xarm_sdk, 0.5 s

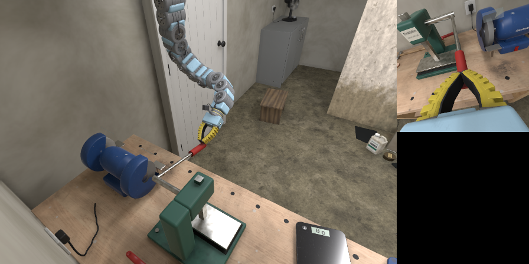R 49 -415 185, -74 -46 -49, -53 85 0, 0. Base. Camera -218 -1117 867, 26 72 -64, 92 -39 -7
arm.set_servo_cartesian([49.1, -414.6, 184.9, -179.7, -60.9, -148.6])
arm.set_gripper_position(0)
base.move(0.0, 0.0, 0.0)

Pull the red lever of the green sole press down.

arm.set_servo_cartesian([33.4, -348.5, 173.8, -163.4, -56.1, -161.1])
arm.set_gripper_position(1)
